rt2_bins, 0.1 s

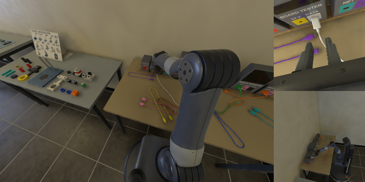R 618 197 96, 51 1 -86, 2 -100 0, 26. Base. Camera 12 177 593, 58 19 -79, 31 -95 0

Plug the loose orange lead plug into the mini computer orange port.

0 128 129 128 128 128 128 195 128 122 128
